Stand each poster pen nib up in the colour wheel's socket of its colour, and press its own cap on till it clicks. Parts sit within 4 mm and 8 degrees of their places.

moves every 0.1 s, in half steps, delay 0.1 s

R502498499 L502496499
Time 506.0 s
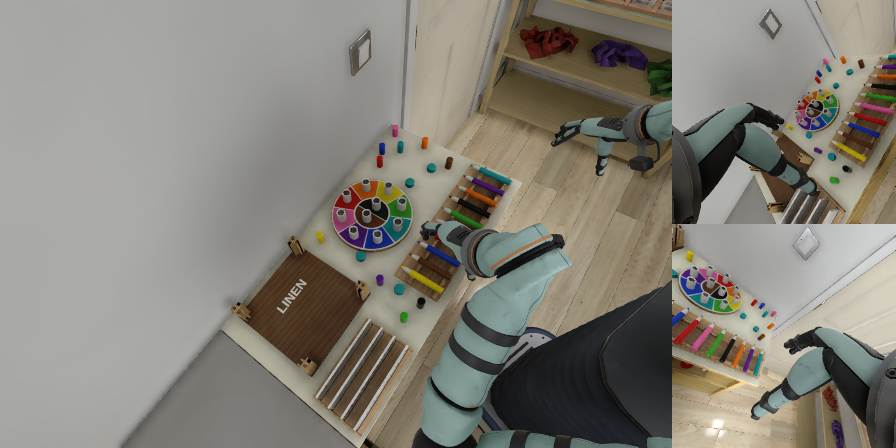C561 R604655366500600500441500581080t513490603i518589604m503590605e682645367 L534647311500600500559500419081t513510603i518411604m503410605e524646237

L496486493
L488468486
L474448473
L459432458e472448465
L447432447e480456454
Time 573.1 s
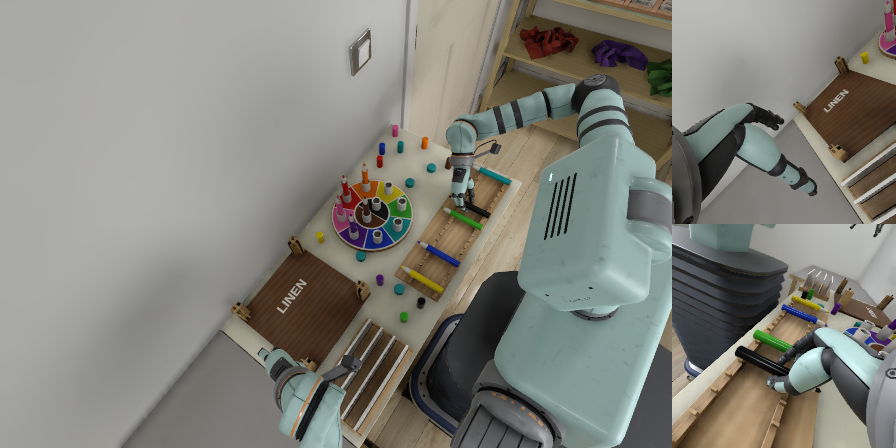C561 R568727382539588472442500419009t513524605i513555605m505537562e629661410 L464669267500600500581500442081t513510603i518411604m503410605e492644182

Rt500504500i500495500
Rt500504500i500499500
R502494499t500501499i501497499
R502490499t500505498i501492497m500500499
R502480499501498502500t501510497i502487496m500500497
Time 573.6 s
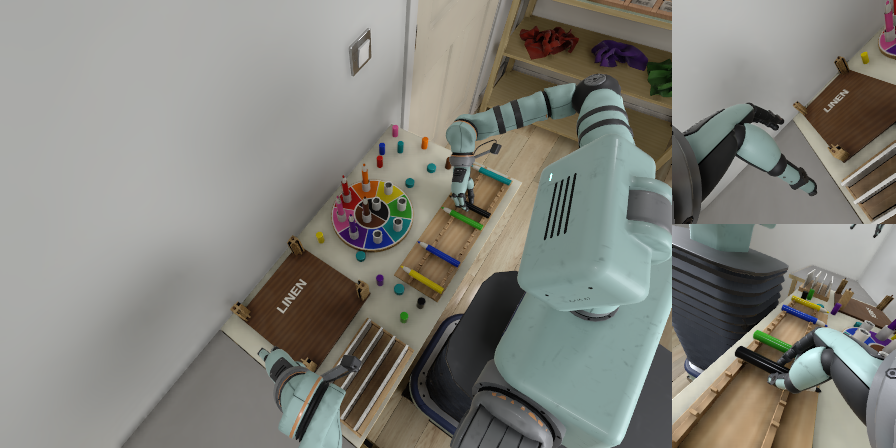C561 R568727382539588472442500419005t513526604i513552605m505537562e629661410 L464669267500600499581500442081t513510603i518411604m503410605e492644182

R499464498503498505500t501513496i502486496
R495446498506496515500t501514496i502488496m500500497
R490432498509494525500m500500497
R483422498512492530500
R474420498513490532500m500500497
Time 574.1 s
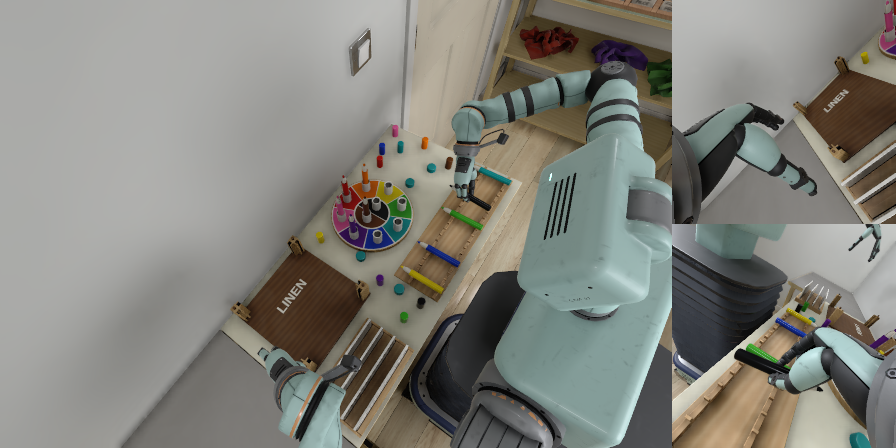C561 R565712383524595480446496416004t513527604i513551605m505537557e634650409 L464669267500600499581500442081t513510603i518411604m503410605e492644182

R468422499512490535500
R462424500512490535500
R457430500512490535500t502513496m500500498
R453434500512492535500
R446438502512492535500
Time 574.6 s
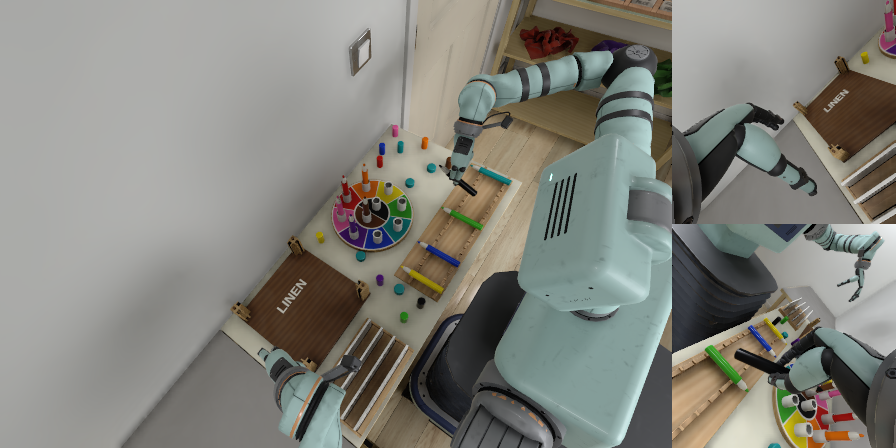C561 R554694383496600492456491411004t513527604i513551605m505537555e635642408 L464669267500600499581500442081t513510603i518411604m503410605e492644182

R442444502512490535500m500501498
R437452502513490536500
R433458502513490536500
R430468501513490534500
R427478503514492535500
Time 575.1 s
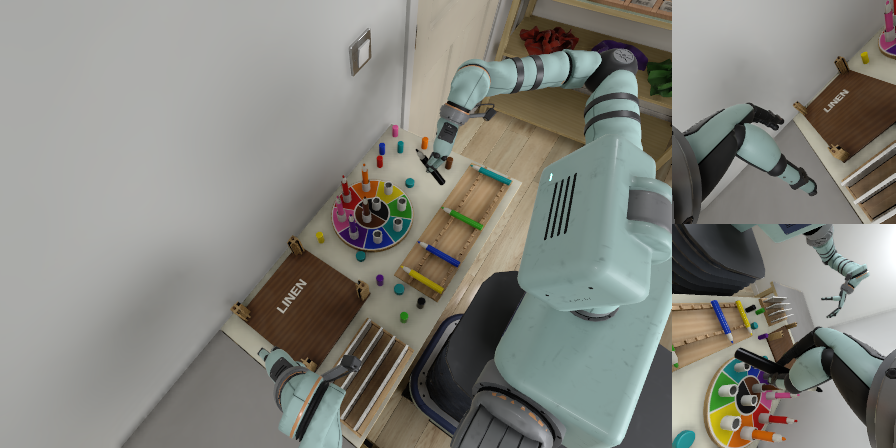C561 R535680384464593502468489406005t513527604i513551605m505538553e629646411 L464669267500600499581500442081t513510603i518411604m503410605e492644182

R423490505513492536500
R422504503513490536500
R427522503514490535500
R436538503514492535500
R449558502513492536500
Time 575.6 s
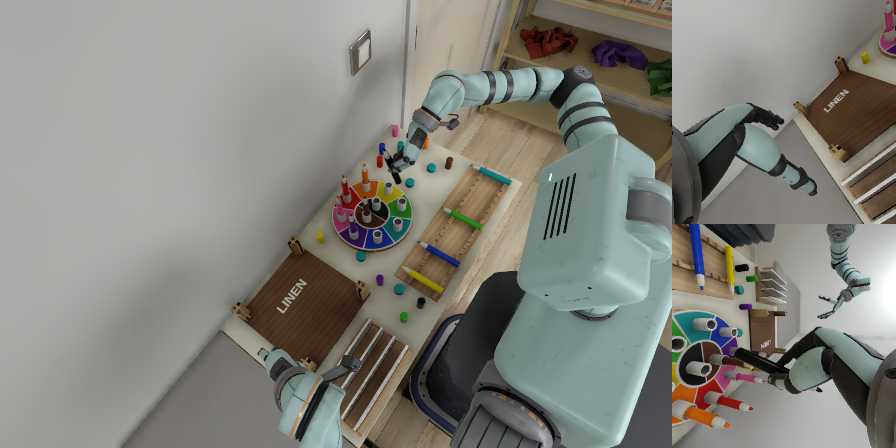C561 R511683385433574508481493402005t513527604i513551605m505538553e614660413 L463669267500600499581500442081t513510603i518411604m503410605e492644182

R465572503513492536500
R482578501513492534500
R495576498512492530500
R502558499509494520500
R503538501506498511500
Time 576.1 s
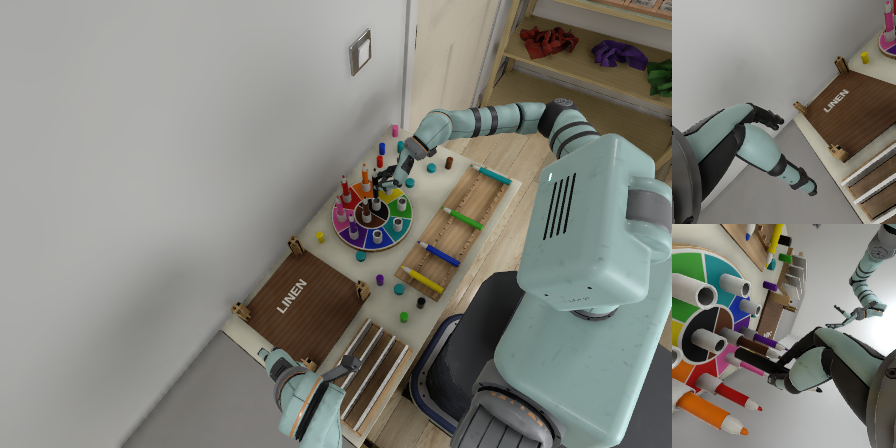C561 R504701386414551508490499400005t513527604i513551605m505538553e615679408 L464669267500600500581500442081t513510603i518411604m503410605e492644182

R502518499503500505500
hold
hold
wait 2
R502498499499500498500
R502500499499500494500
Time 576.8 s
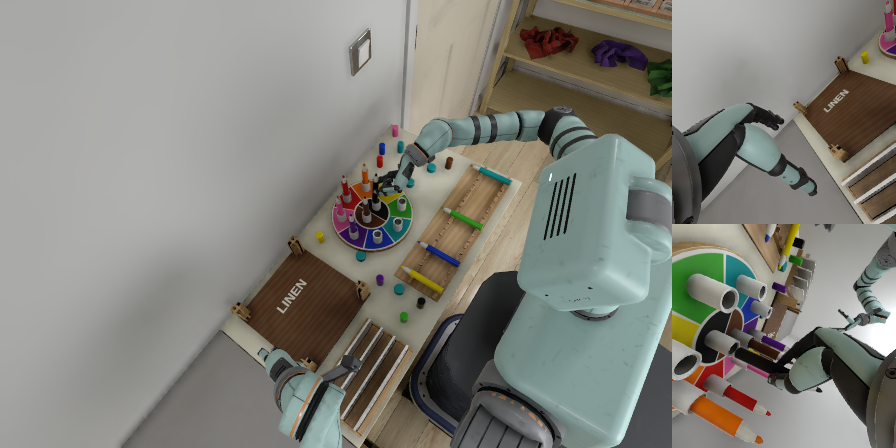C561 R504704386413549509490500400005t513527604i513551605m505538553e616681407 L464669267500600500581500442081t513510603i518411604m503410605e492644182

R502502499501500493500
R502506499
R502508499
R502508499
R504508498
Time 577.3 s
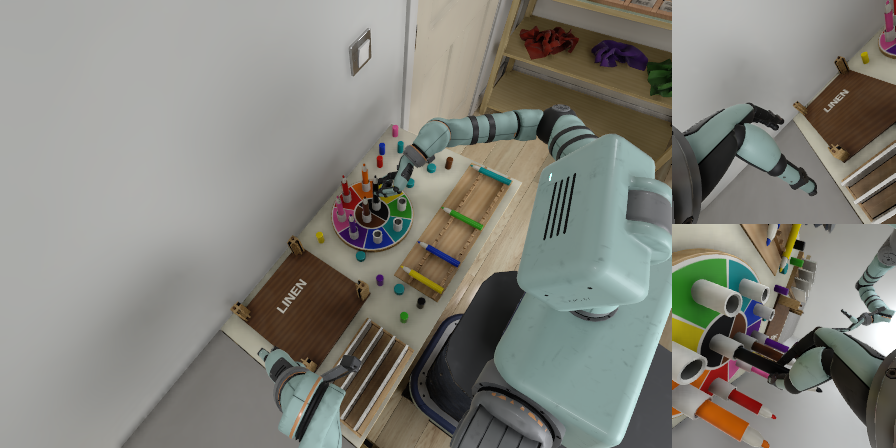C561 R504706386415552509490501400005t513527604i513551605m505538553e615680408 L464669267500600500581500442081t513510603i518411604m503410605e492644182

R502508499
R502508499
R502508499
R502508499
R502508499
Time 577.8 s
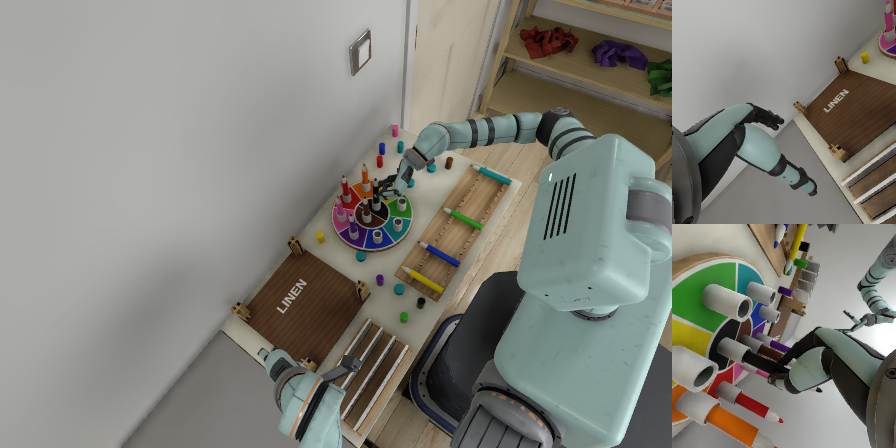C561 R504709386415552509490501400005t513527604i513551605m505538553e615682407 L464669267500600500581500442081t513510603i518411604m503410605e492644182

R502508499
R502508499
R502508499
R503508501
R504508500
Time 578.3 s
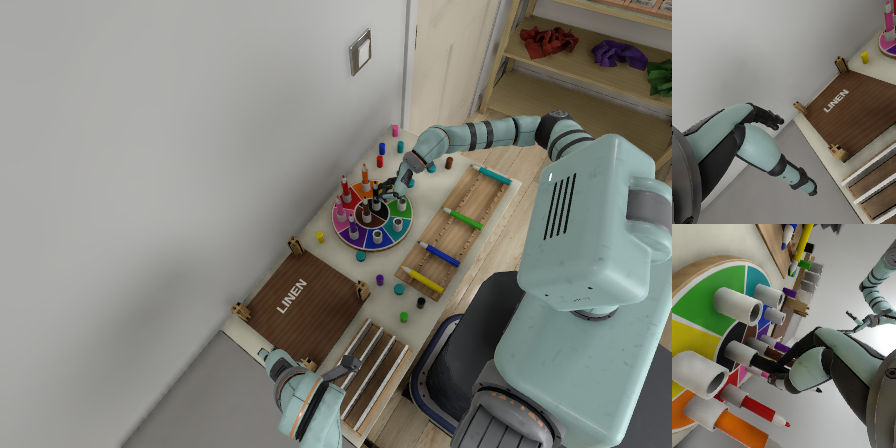C561 R504712386415552509490501400005t513527604i513551605m505538553e615683406 L464669267500600500581500442081t513510603i518411604m503410605e492644182

R504508498
R501506497
hold
R502498499
hold
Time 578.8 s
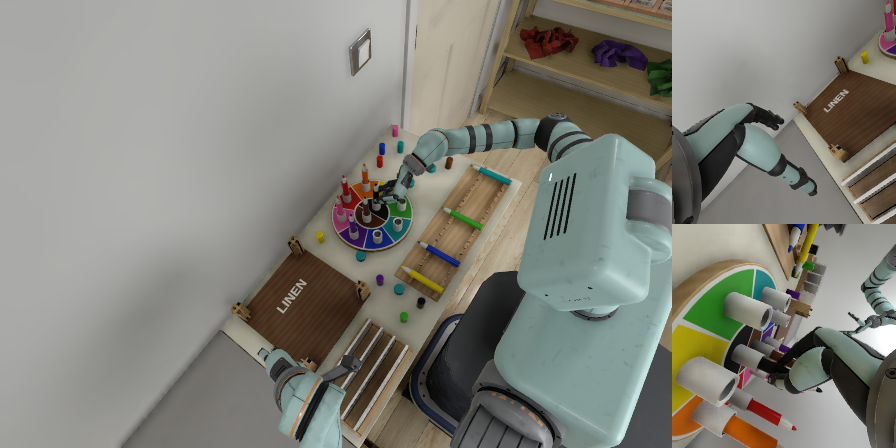C561 R504714386415552509490501400005t513527604i513551605m505538553e615685406 L464669267500600500581500442081t513510603i518411604m503410605e492644182

hold
Rt501508497i501493498
R502496499t500501500i500499500
Rt500499500i500501500
Rt500499500i500501500
R509494500t500498500i500502500
R517492498t500498500i500502500
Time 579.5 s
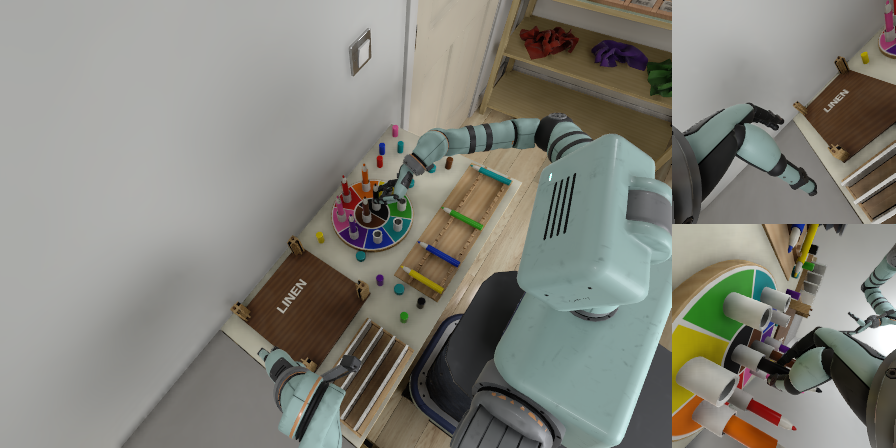C561 R504714386415552509490501400008t513525605i513553606m505538553e615685406 L464669267500600500581500442081t513510603i518411604m503410605e492644182

R524490494499500498500t500493500i500507500m500499502
R530490493497502495500t500491500i500509500m500499503
R536486487493504488500m500499506
R541482483490506478500m500499506
R540480476489508472500m500500506
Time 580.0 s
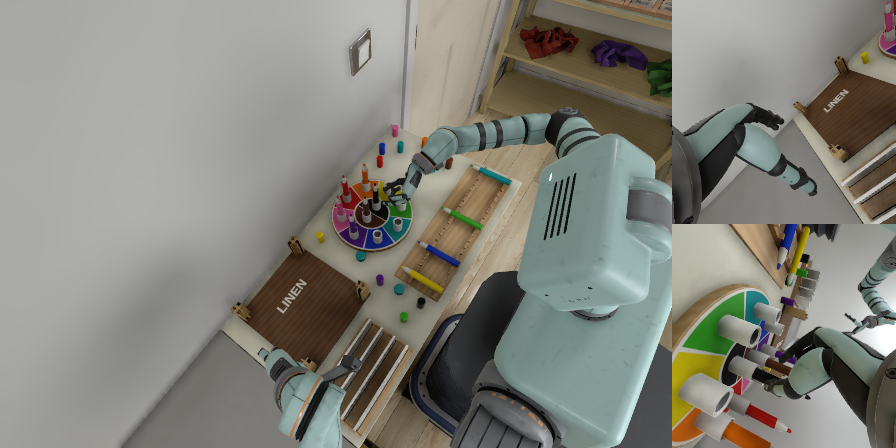C561 R513712383419558509488498401020t513516605i513562606m505537557e622678408 L464669267500600500581500442081t513510603i518411604m503410605e492644182

R537480471487508468500m500500504
R534480466486508465500
R531482461486510465500
R530484459487510466500
R530486459487510466500
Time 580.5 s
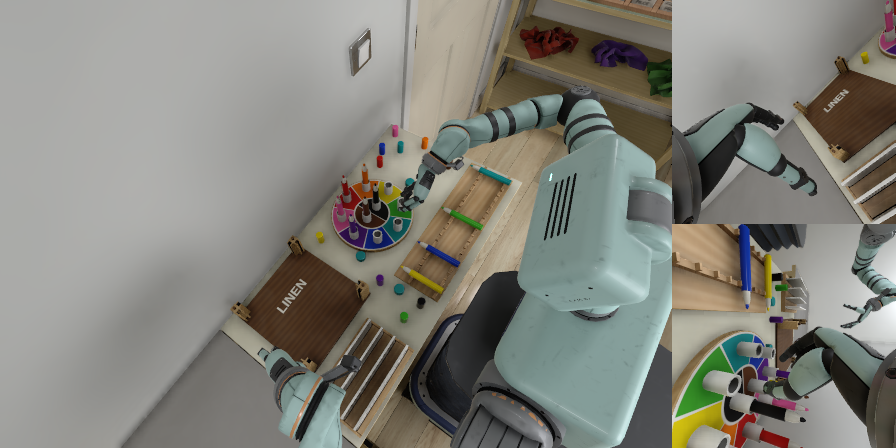C561 R523708375442581507477492403022t513515605i513563606m505536562e622666411 L464669267500600499581500442081t513510603i518411604m503410605e492644182

R527488458486510465500
R527490458486508465500
R527492458487508466500
R527496458487510466500
R527498458486510465500
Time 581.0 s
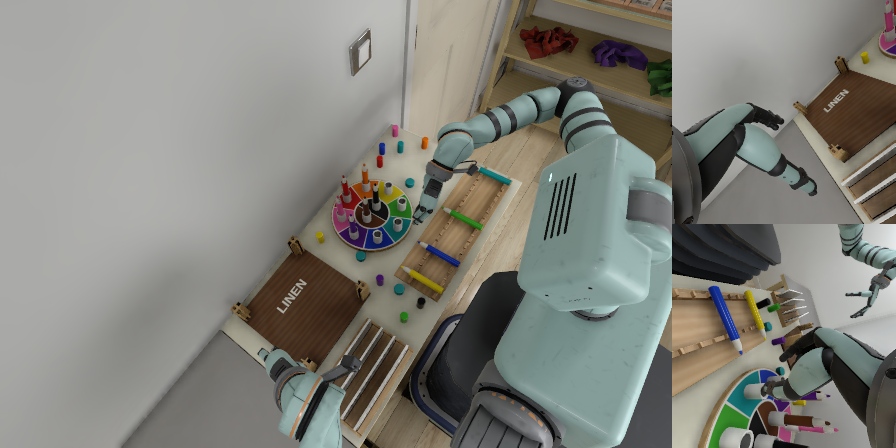C561 R531707363472596500465490407022t513515605i513563606m505536562e616663412 L464669267500600499581500442081t513510603i518411604m503410605e492644182

R527500458486508465500
R527504458487508466500
R527510461487510466500
R521516468487510466500
R517522473487510466500
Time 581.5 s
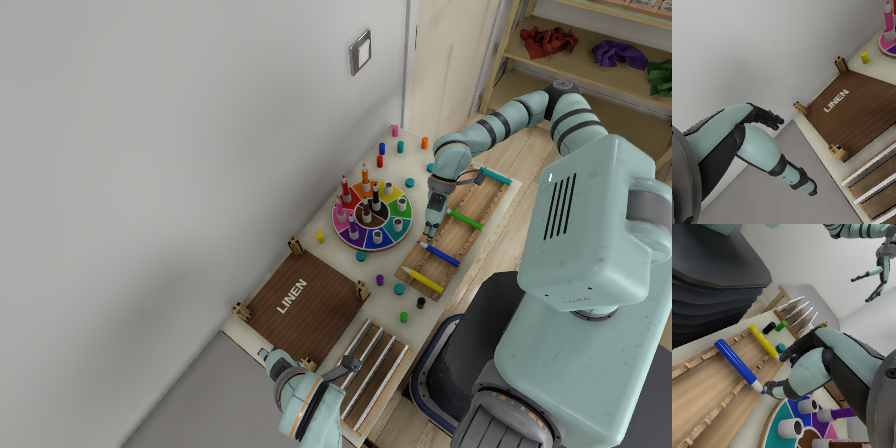C561 R539709352502599489454491412022t513515605i513563606m505536562e611665412 L464669267500600499581500442081t513510603i518411604m503410605e492644182

R512530480487510466500
R509536486487510466500
R505536493487508468500
R503530496489508472500
R502522499495506482500
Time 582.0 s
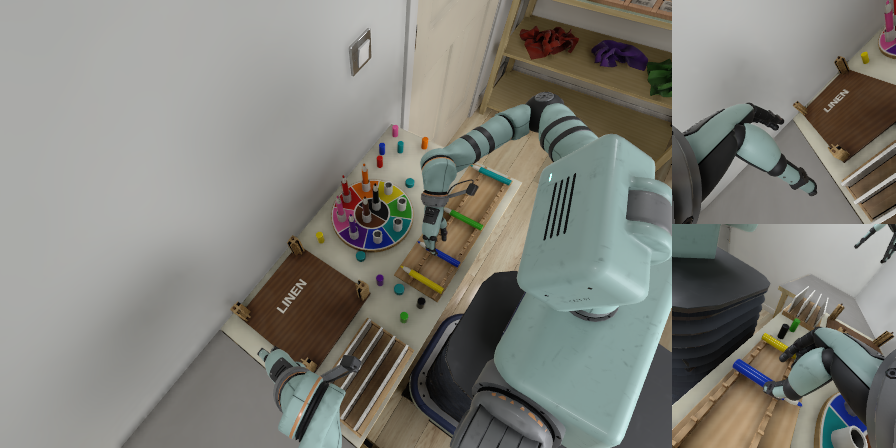C561 R543718347534590474443498418022t513515605i513563606m505536562e604674410 L464669267500600500581500442081t513510603i518411604m503410605e492644182

R502516499498502492500
R502508499
hold
hold
hold
hold
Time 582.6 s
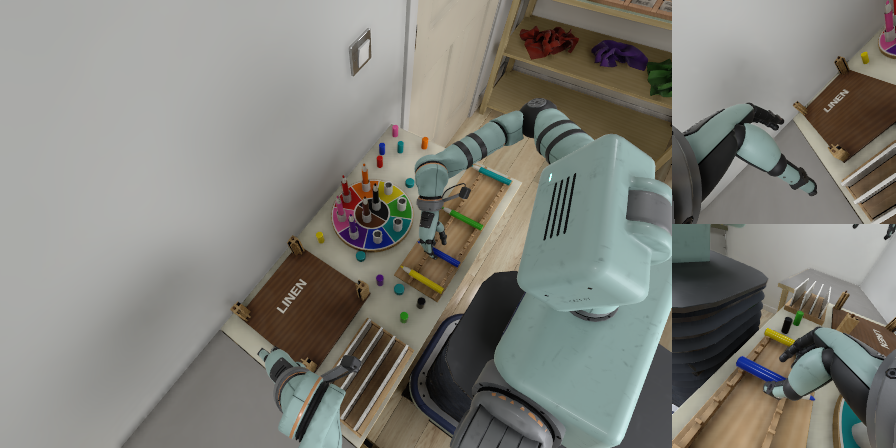C561 R543722347539588472442500419022t513515605i513563606m505536562e603675410 L464669267500600500581500442081t513510603i518411604m503410605e492644182

R501516502t500506500i500494500
R501532502
R501524502i500494500
R503510501t500505500i500494500
R502502499t500504500i500494500
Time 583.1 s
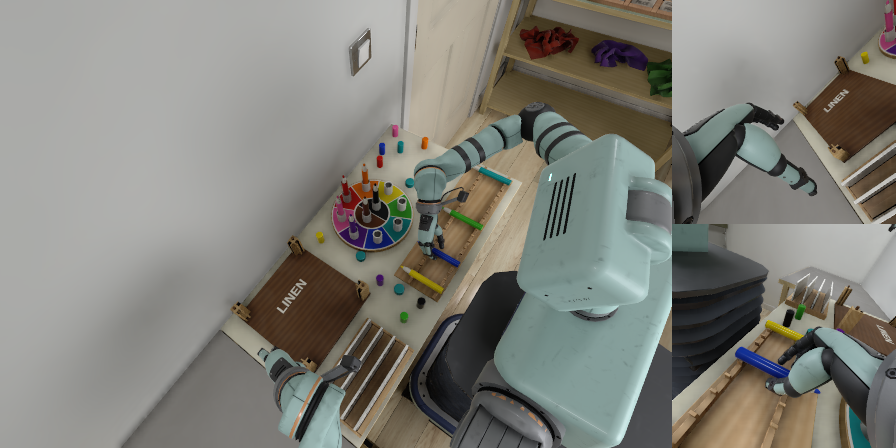C561 R543727347539588472442500419013t513521605i513557606m505536562e603678409 L464669267500600500581500442081t513510603i518411604m503410605e492644182

Rt500505500i500494500
R502498499t500504500i500493500
Rt500505500i500496500
Rt500502499i501496498
Rt500507498i501491497m500500499
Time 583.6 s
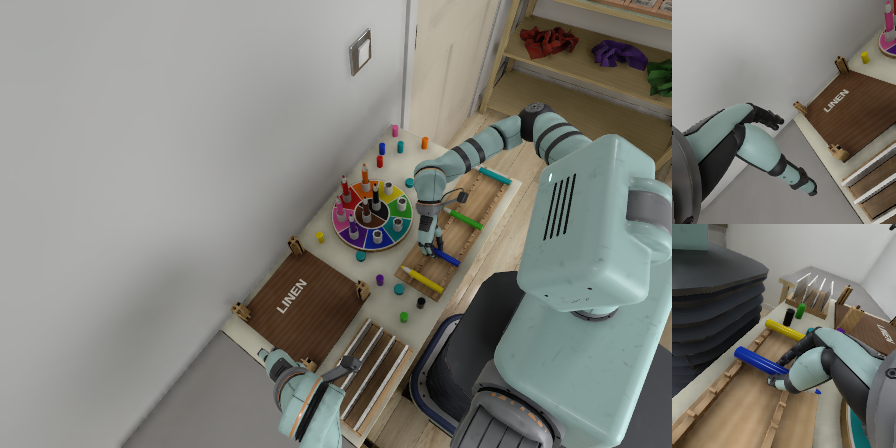C561 R543727347539588472442500419006t513525605i513552606m505537562e603678409 L463669267500600500581500442081t513510603i518411604m503410605e492644182

R503496501t501511496i502487495m500500497
R503492501t501513496i502485495
R503488501m500500497
R502484499m500500497
R500478500502498508500
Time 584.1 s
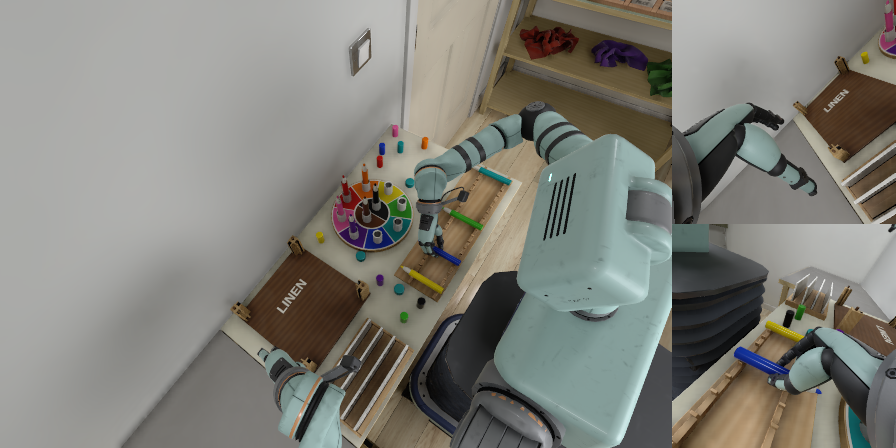C561 R543726347539588472442500419005t513526604i513550606m505537559e603677409 L464669267500600500581500442081t513510603i518411604m503410605e492644182

R500472500503494519500m500500497
R500466500506488528500
R496462502508486532500
R493460504507486535500i502487495m500500498
R488458504507486535500
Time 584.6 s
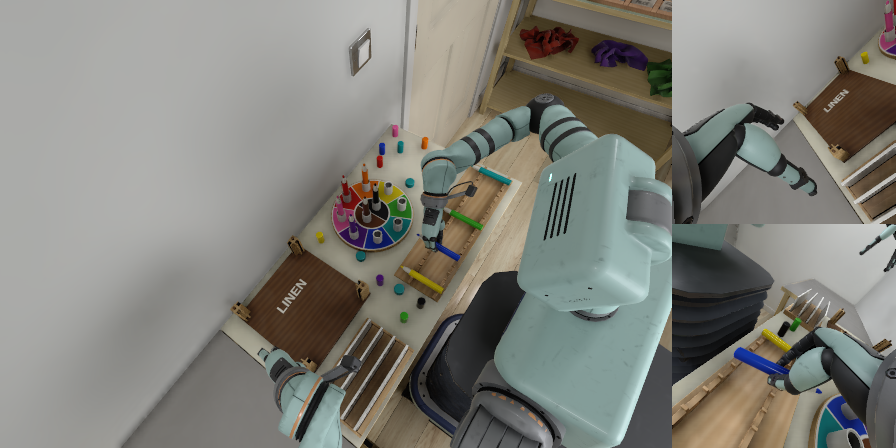C561 R541717348517597481452491413005t513526604i513550606m505537555e607672411 L464669267500600500581500442081t513510603i518411604m503410605e492644182

R485460506509488534500
R480462509507488535500m500501498
R476464511507486535500
R475468509507486535500
R473472510507486535500
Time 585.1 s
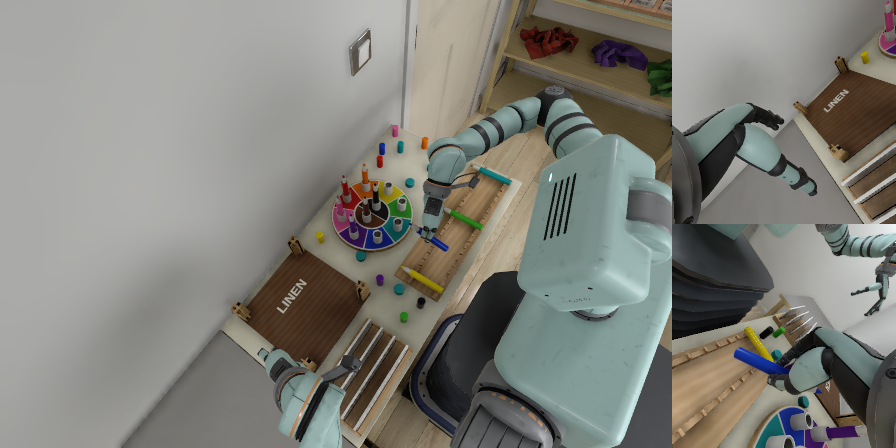C561 R533707351486598488468484407005t513526604i513550605m505538553e609668412 L464669267500600500581500442081t513510603i518411604m503410605e492644182

R473474512509486534500
R470476512509486534500
R468478513508488536500
R466482513508488536500
R466486513507486535500
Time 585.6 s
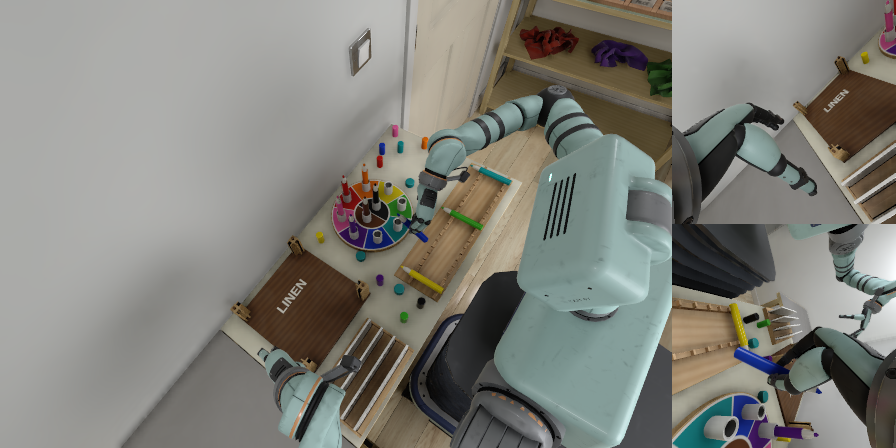C561 R524702354458591492484484403005t513526604i513550605m505538553e609668412 L464669267500600500581500442081t513510603i518411604m503410605e492644182

R465490512507486535500
R464492513509488534500
R464496513510488536500
R464500513508486536500
R467504511507486535500
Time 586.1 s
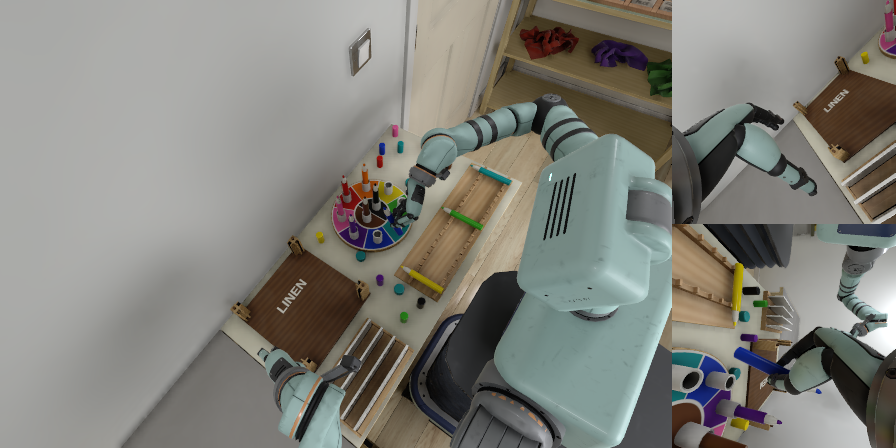C561 R511700358430571490504490401005t513526604i513550605m505538553e607675410 L464669267500600500581500442081t513510603i518411604m503410605e492644182

R471508509509488534500
R479514507509488534500
R486514503507490530500
R491512500506494520500
R495508498503496510500
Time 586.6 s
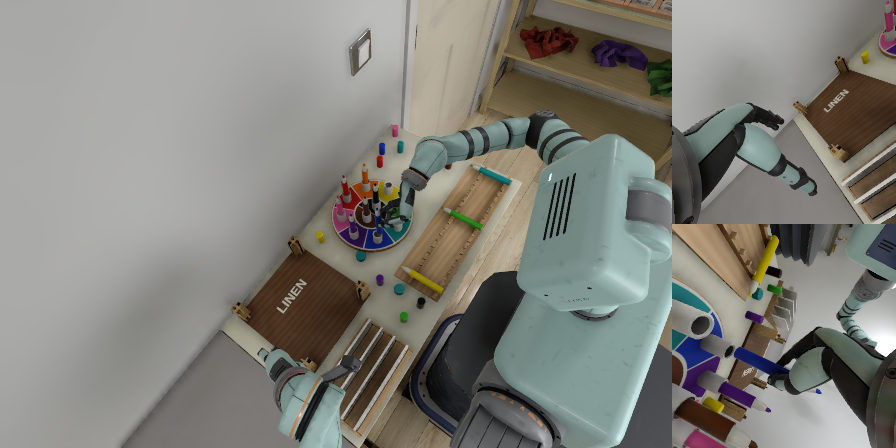C561 R505703359414550486515499401005t513526604i513550605m505538553e607684406 L464669267500600500581500442081t513510603i518411604m503410605e492644182

R499504498
hold
hold
R503496501
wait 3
R502498499
R501502497502500499500
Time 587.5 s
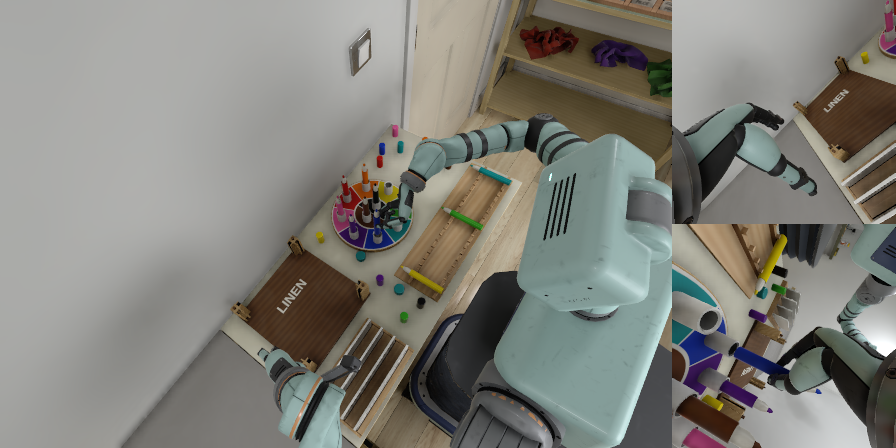C561 R504704359414549486516500401005t513526604i513550605m505538553e607685406 L464669267500600500581500442081t513510603i518411604m503410605e492644182

R501504497
R502506499
R502508499
R502508499
R502508499
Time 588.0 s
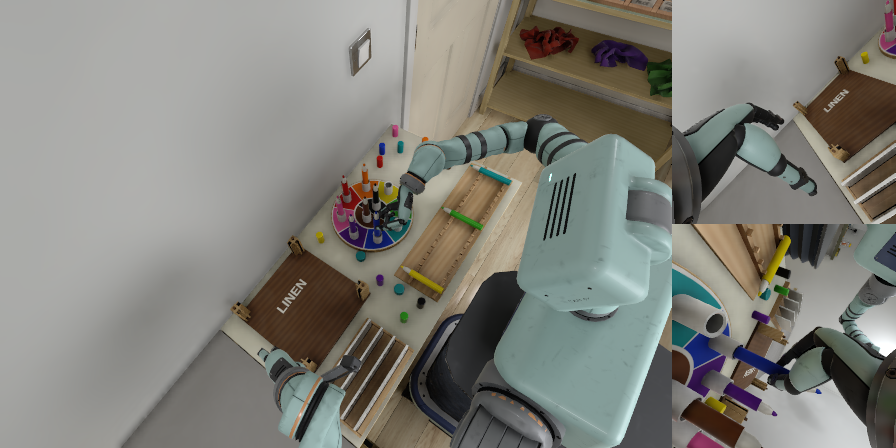C561 R504706359414549486516500401005t513526604i513550605m505538553e607685406 L464669267500600500581500442081t513510603i518411604m503410605e492644182

R504508498
R504508500
R503508501
R502508499
R502508499
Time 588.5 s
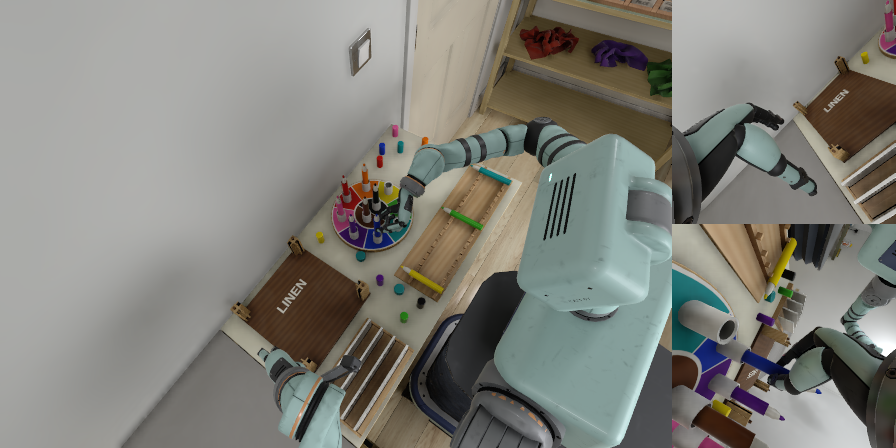C561 R504709359414549486516500401005t513526604i513550605m505538553e607687405 L464669267500600500581500442081t513510603i518411604m503410605e492644182

R502508499
R502508499
R502508499
R502508499
R503508501
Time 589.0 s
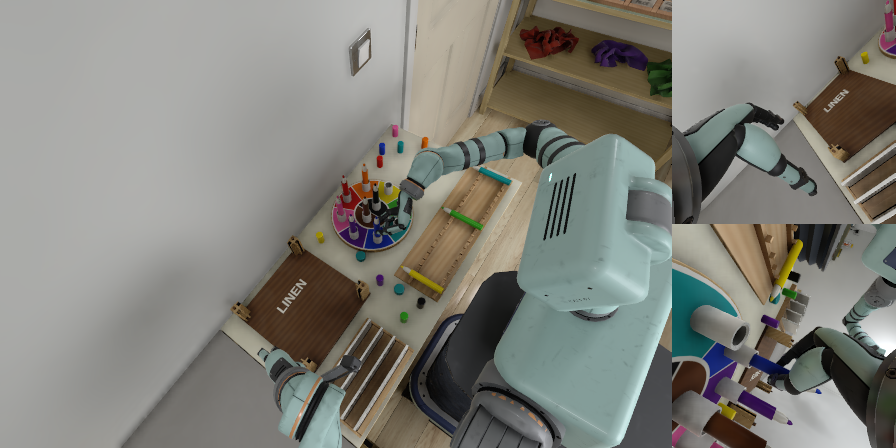C561 R504712359414549486516500401005t513526604i513550605m505538553e607688404 L464669267500600500581500442081t513510603i518411604m503410605e492644182

R503508501
R502506499
hold
hold
hold
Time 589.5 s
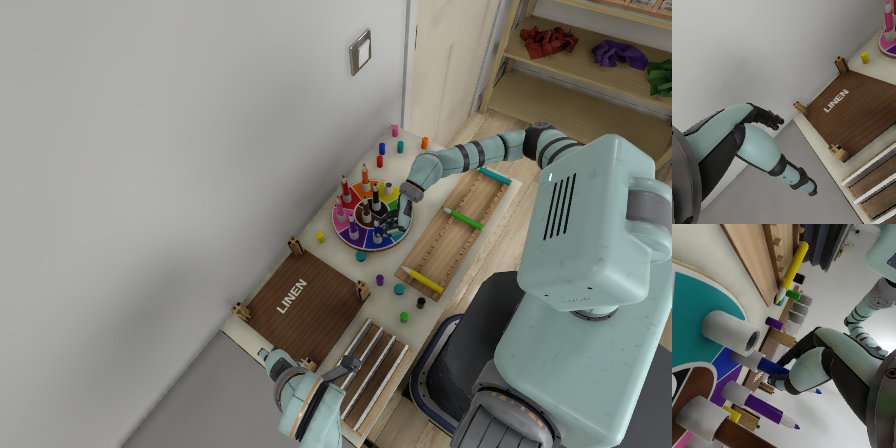C561 R504715359414549486516501401005t513526604i513550605m505538553e608689403 L464669267500600500581500442081t513510603i518411604m503410605e492644182

Rt501507498i501493498
R503494501t500501500i500499500
Rt500499500i500501500
Rt500499500i500501500
R507496501t500498500i500502500
R513494500t500498500i500502500
R518492499t500493500i500509500m500500502
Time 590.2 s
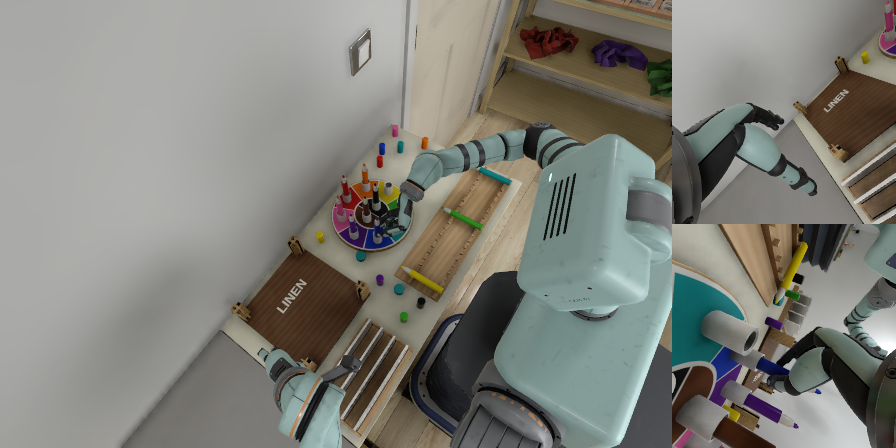C561 R505714359414549486516501401009t513524605i513552606m505538553e608689404 L463669267500600500581500442081t513510603i518411604m503410605e492644182

R522492499499500498500t500492500i500511500m500499506
R527490499497504490500m500499504
R530486497495508482500m500499506
R532484492495510473500m500500505
R531482486492512468500m500500504
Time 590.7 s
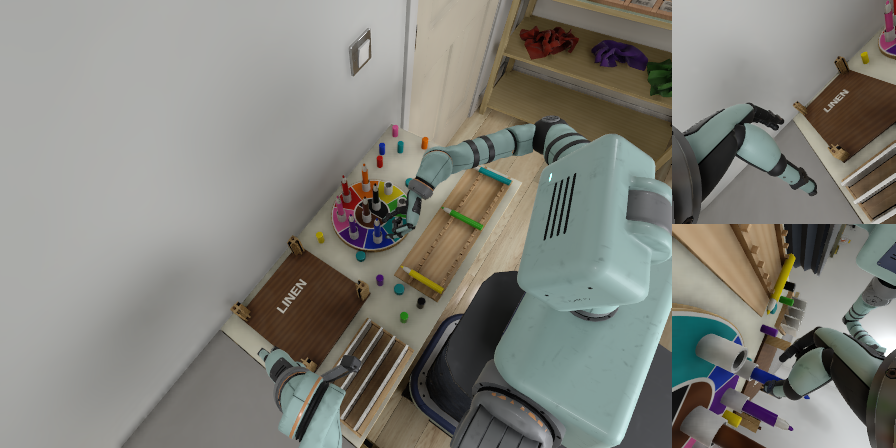C561 R512712359419557488512497401022t513516605i513564606m505537559e613683407 L464669267500600500581500442081t513510603i518411604m503410605e492644182

R528480480491514466500i500499500m500500502
R524480473491514466500
R521480468491512466500
R519482463490512464500
R516486462492514464500
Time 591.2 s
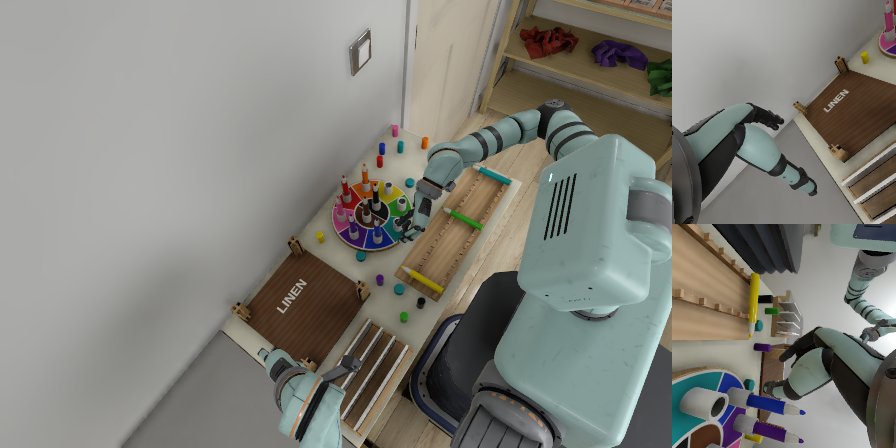C561 R519708352440580492496488401022t513515605i513563606m505537562e609675410 L464669267500600499581500442081t513510603i518411604m503410605e492644182

R516488462493514465500
R517490459491514466500
R517494459491514466500
R516496462491512466500
R516500462490512464500
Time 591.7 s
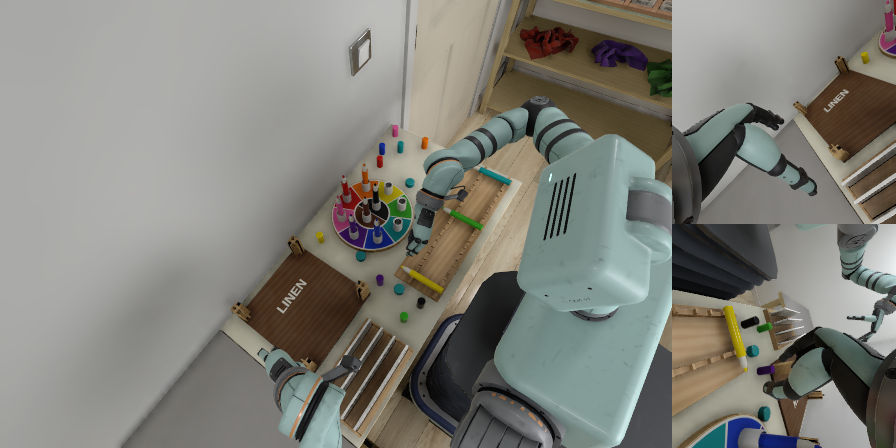C561 R525707342469595492478485404022t513515605i513563606m505537562e599674410 L464669267500600499581500442081t513510603i518411604m503410605e492644182

R515504465490514464500
R514506467491514466500
R512510471491514466500
R510516476491514466500
R507524483491514466500
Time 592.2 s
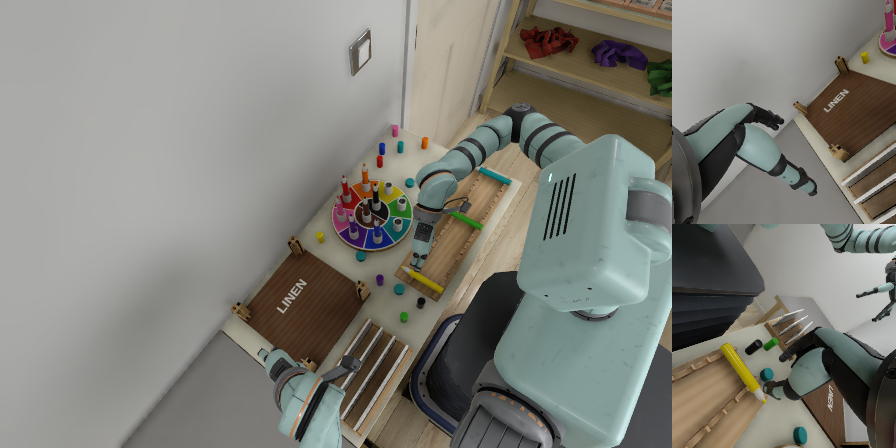C561 R529710332500599486460487409022t513515605i513563606m505537562e591678407 L464669267500600500581500442081t513510603i518411604m503410605e492644182

R504528486491514466500
R502530492493514465500
R503530496493512465500
R501524497493512470500
R500520500492512472500
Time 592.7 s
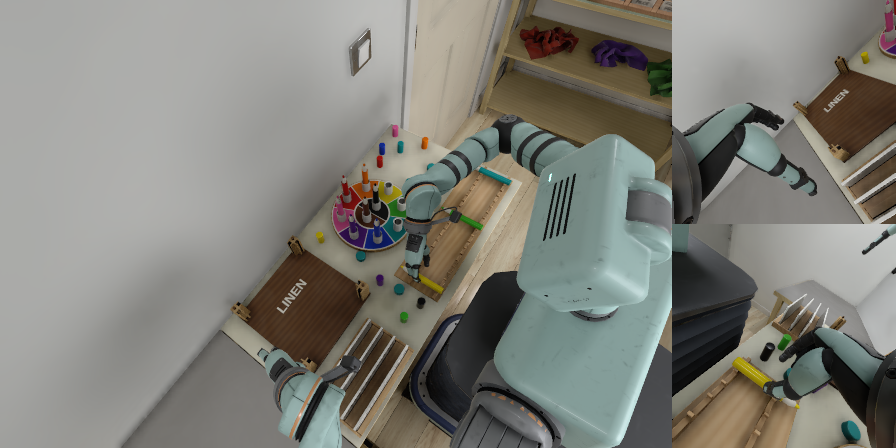C561 R530718330530592476446496416022t513515605i513563606m505537562e586683403 L463669267500600500581500442081t513510603i518411604m503410605e492644182

R501516502495508482500
R502512499498504492500
hold
R503500501
hold
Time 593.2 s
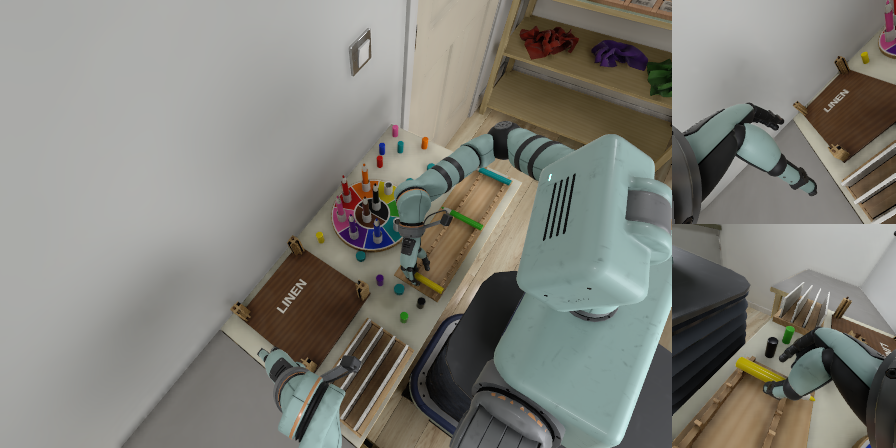C561 R530722329539587471442500419022t513515605i513563606m505537562e586685402 L463669267500600500581500442081t513510603i518411604m503410605e492644182

hold
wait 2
R501516502t500503500i500495500
R502532504t500506500i500493500
R503524501i500492500
R503510501t500505500i500492500
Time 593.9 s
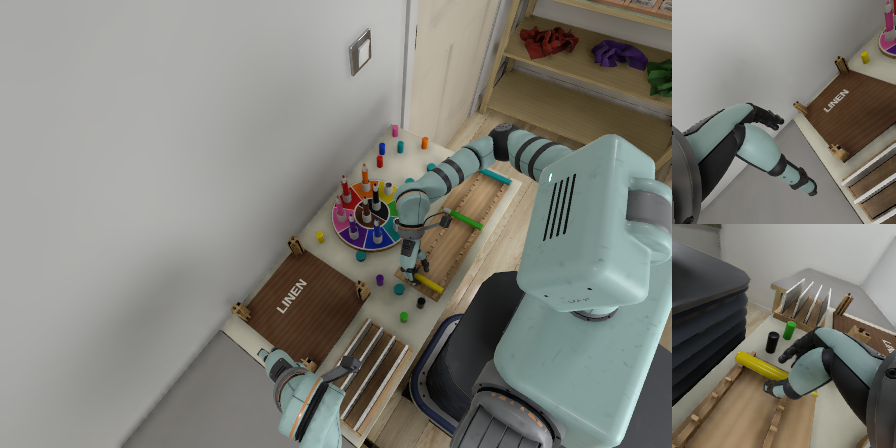C561 R530726330539587471442500419018t513517605i513559606m505537562e586686402 L463669267500600500581500442081t513510603i518411604m503410605e492644182

Rt500505500i500492500
Rt500505500i500492500
Rt500505500i500497499
Rt500505500
Rt500501499i501495498
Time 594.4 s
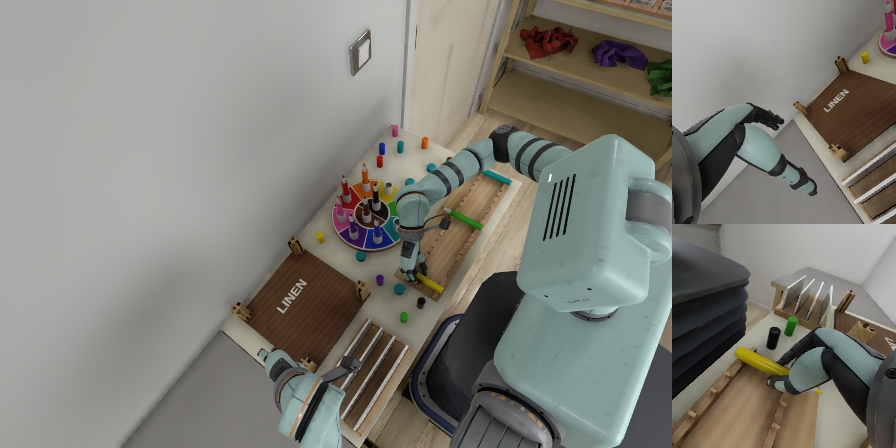C561 R530727330539587472442500419006t513525605i513552606m505537562e586687401 L463669267500600500581500442081t513510603i518411604m503410605e492644182

Rt501506498i502488497
R503494501t501510497i503483496m500500497
R503490501t501513496i503481494
R501478502501500502500
R502462504504498507500t501514496m500500497
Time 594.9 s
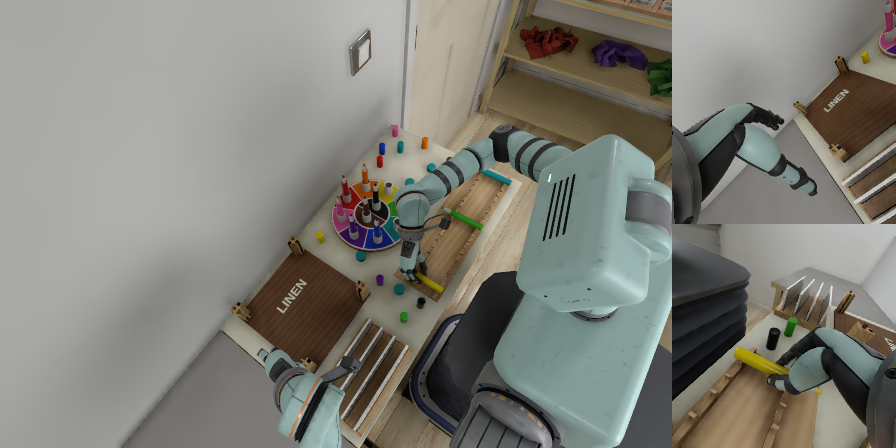C561 R530726330539588472442500419005t513525605i513549606m505537560e586686402 L463669267500600500581500442081t513510603i518411604m503410605e492644182

R503444510506496515500t501514496i503484494
R501428515509492525500m500500497
R498418526512490530500
R497418533513490532500m500500498
R497422540512490535500
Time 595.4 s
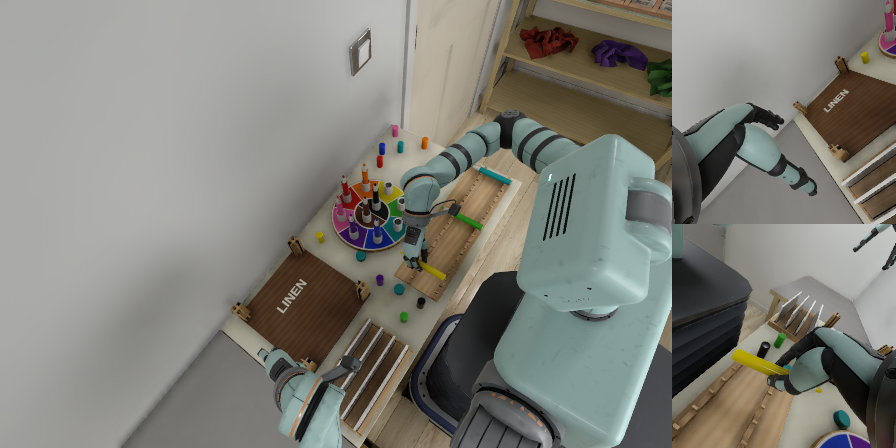C561 R529711334524595480446496416005t513525605i514549606m505537556e588677406 L463669267500600500581500442081t513510603i518411604m503410605e492644182

R494424548512490535500m500500498
R493430554513490534500
R494436556513490534500
R492440561513492534500t502514496m500501499
R490446566513492534500
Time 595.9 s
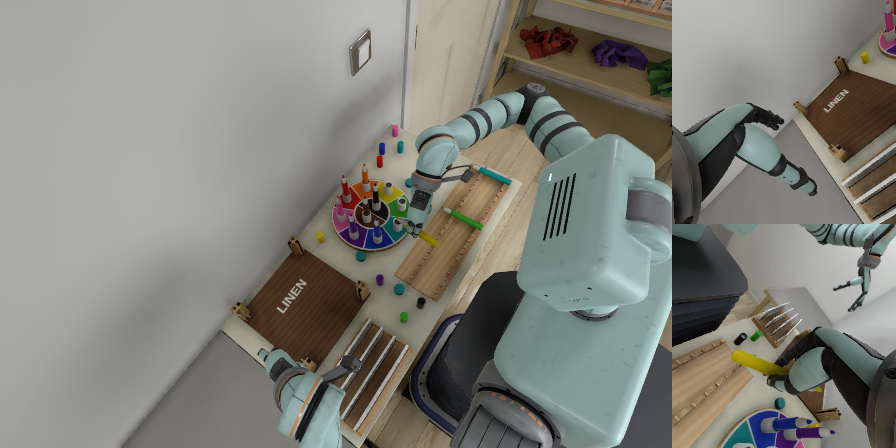C561 R526690350489599494458490410005t513525605i514549606m505537554e599662413 L463669267500600500581500442081t513510603i518411604m503410605e492644182

R488454570512490535500
R488462575512490535500
R488470579513490534500
R487480582513490534500
R485492583514492535500
